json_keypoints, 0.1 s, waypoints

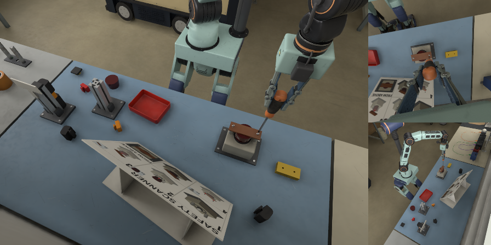R 395 333 1104, 0 0 -100, -10 99 0, 31. Base. Camera 828 237 1573, -49 -20 -84, -37 93 0
{"arm": {"points": [395.2, 332.9, 1223.9, 397.7, 307.4, 1103.9, 392.4, 358.3, 1103.9]}, "base": [0.0, 0.0, 0.000]}

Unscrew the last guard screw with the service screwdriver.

{"arm": {"points": [395.4, 332.4, 1224.2, 393.8, 322.7, 1104.2, 397.1, 342.4, 1104.2]}, "base": [-0.5, -0.1, 0.000]}
